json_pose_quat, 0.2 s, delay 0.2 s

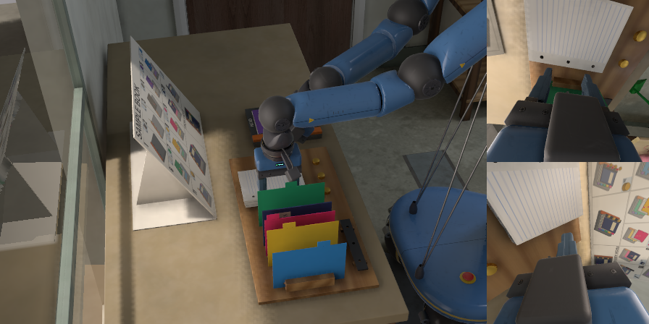R 688 148 65, 64 6 -77, 77 0 64, 0. L 686 293 64, -1 -3 -100, -100 0 1, 60. Base. Camera 877 1412 1109, -8 -76 -64, -99 14 -5
{"right": {"position": [0.688, 0.148, 0.065], "rotation": [0.222, 0.657, 0.672, 0.259], "gripper": 0.000}, "left": {"position": [0.686, 0.293, 0.064], "rotation": [0.014, 0.708, -0.706, 0.010], "gripper": 0.060}, "base": [0.000, 0.000, 0.000]}

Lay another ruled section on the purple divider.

{"right": {"position": [0.689, 0.154, 0.059], "rotation": [0.222, 0.657, 0.672, 0.260]}, "left": {"position": [0.689, 0.300, 0.057], "rotation": [0.011, 0.708, -0.706, 0.010]}}
